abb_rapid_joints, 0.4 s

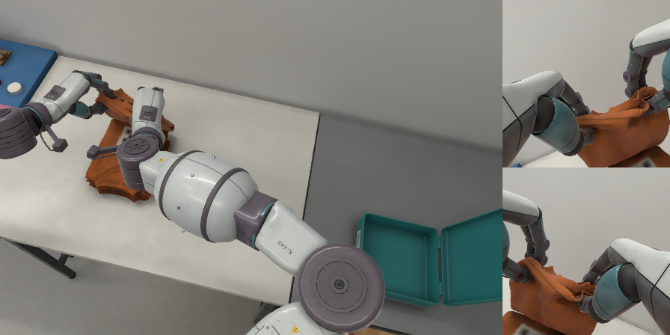R joints -27 137 62 116 29 -54 107, 851 -72 198, 50 22 -84, 86 -3 50, 4, tips 23 49 151, 30 73 155, 6 73 155. L joints 122 46 -80 113 32 -55 78, 860 44 196, 47 -30 -83, -85 9 -51, 4, tips 23 -49 151, 30 -72 154, 6 -73 154. Torso joints 273. Base. Camera 311 -360 986, 48 1 -88, 15 -99 7
T_ROB_R: MoveAbsJ [-26.7,137.0,62.3,116.0,29.4,-53.7,106.9], vmax, fine, tool0;
T_ROB_R: g_MoveTo 3.8;
T_ROB_R: Set_thumb [22.8,48.6,151.5];
T_ROB_R: Set_index [29.7,73.1,154.9];
T_ROB_R: Set_middle [5.5,72.7,154.5];
T_ROB_L: MoveAbsJ [122.4,45.9,-80.4,113.1,31.6,-55.4,77.9], vmax, fine, tool0;
T_ROB_L: g_MoveTo 3.5;
T_ROB_L: Set_thumb [22.6,-48.8,151.3];
T_ROB_L: Set_index [30.2,-72.5,154.1];
T_ROB_L: Set_middle [5.9,-73.0,153.9];
Set_torso [273.5];
Set_base [0.0,0.0,0.0];

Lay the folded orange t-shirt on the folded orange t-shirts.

T_ROB_R: MoveAbsJ [-28.2,135.8,62.3,121.1,25.0,-58.2,110.6], vmax, fine, tool0;
T_ROB_R: g_MoveTo 0.0;
T_ROB_R: Set_thumb [23.7,67.9,144.3];
T_ROB_R: Set_index [29.0,56.7,148.2];
T_ROB_R: Set_middle [5.8,63.8,150.5];
T_ROB_L: MoveAbsJ [120.1,48.0,-80.4,117.9,27.5,-56.9,80.7], vmax, fine, tool0;
T_ROB_L: g_MoveTo 0.0;
T_ROB_L: Set_thumb [24.5,-67.9,143.7];
T_ROB_L: Set_index [29.3,-57.6,148.4];
T_ROB_L: Set_middle [6.4,-66.7,151.2];
Set_torso [274.4];
Set_base [0.2,0.0,0.0];
